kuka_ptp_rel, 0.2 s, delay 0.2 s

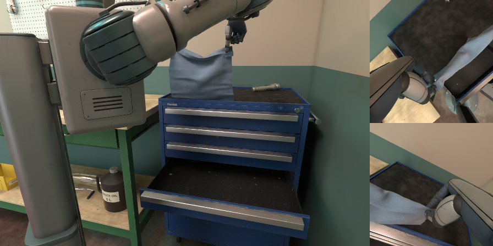R joints 114 5 86 62 -51 -66 40, 589 179 623, -10 23 -97, 77 64 7, 0, tips 14 39 121, 19 51 120, 7 32 70, -8 29 64, -17 31 56. L joints 170 -8 -39 100 49 -92 27, 413 345 638, -36 -48 -80, -66 -47 58, 0, tips 14 -43 119, 17 -57 121, 7 -32 70, -8 -29 64, -17 -31 56. Torso joints 833. Camera -15 -597 606, 43 85 -30, 89 -46 -2

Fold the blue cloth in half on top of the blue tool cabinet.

R: PTP_REL {A1 1.61, A2 3.53, A3 -0.15, A4 5.56, A5 0.61, A6 0.32, A7 1.47}
R: GRIP(0.1)
L: PTP_REL {A1 -0.01, A2 -0.44, A3 1.02, A4 -0.41, A5 0.51, A6 -7.11, A7 5.25}
